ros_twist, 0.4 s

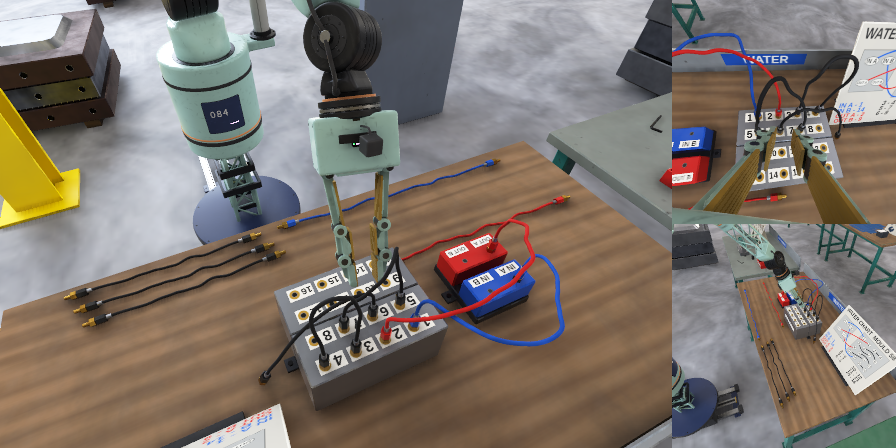R 1021 68 204, 49 -13 -86, -24 -97 1, 30. Base. Camera 1355 -116 721, -63 26 -73, 41 91 -3

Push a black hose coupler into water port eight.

twist: {linear: {x: -0.046, y: -0.030, z: 0.013}, angular: {x: 0.00, y: 0.33, z: 0.41}}
gripper: {position: 0.030}
cmd_vel: {linear: {x: 0.000, y: 0.000}, angular: {z: 0.000}}
